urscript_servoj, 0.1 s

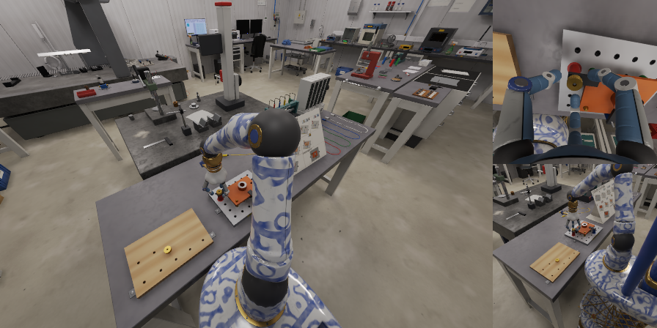R joints 50 23 44 115 -21 50 116, 449 -91 82, 0 -1 -100, -35 -94 1, 48, tips 0 -32 146, 27 15 147, -27 16 147. Torso joints 525. Base. Camera 5 100 684, 57 -45 -68, -62 -79 0
servoj([0.8751, 0.3972, 0.7740, 2.0104, -0.3733, 0.8719, 2.0277])
rq_move(170)
set_thumb([0.000, -0.032, 0.146])
set_index([0.027, 0.015, 0.147])
set_middle([-0.027, 0.016, 0.147])
set_torso([0.525])
set_base([0.000, 0.000, 0.0000])

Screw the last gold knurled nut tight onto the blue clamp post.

servoj([0.8895, 0.3610, 0.7942, 1.9929, -0.3355, 0.9148, 1.9946])
rq_move(169)
set_thumb([0.000, -0.033, 0.146])
set_index([0.027, 0.016, 0.147])
set_base([0.000, 0.000, 0.0004])
